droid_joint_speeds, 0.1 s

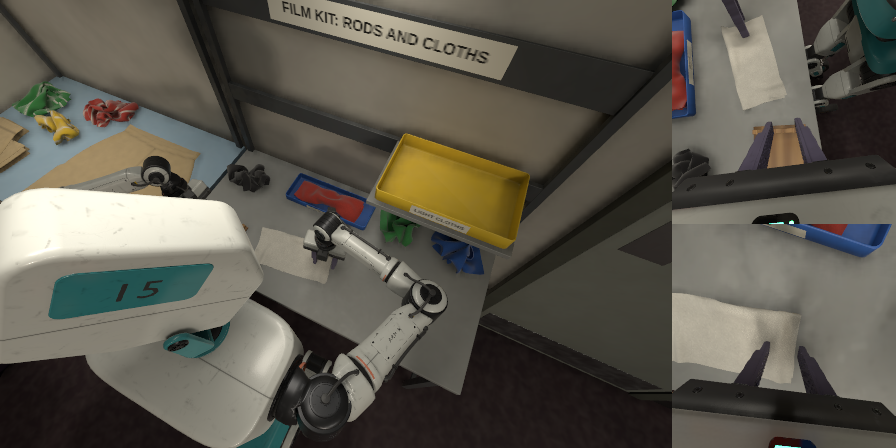R joints 75 25 -86 103 78 -86 68, 413 -48 17, -1 8 -100, 15 -99 -8, 52. L joints 121 86 -117 127 -70 79 -51, 326 279 131, -1 -35 -94, -100 1 0, 40. Torso joints 327. Base. Camera 77 -259 973, 44 22 -87, 43 -90 -1

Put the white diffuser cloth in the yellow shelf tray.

[-0.03, 0.00, -0.02, -0.02, -0.03, 0.03, -0.01, 0.60, 0.00, 0.00, 0.00, 0.00, 0.00, 0.00, 0.00, 0.69, 0.000, 0.000, 0.000, 0.00]
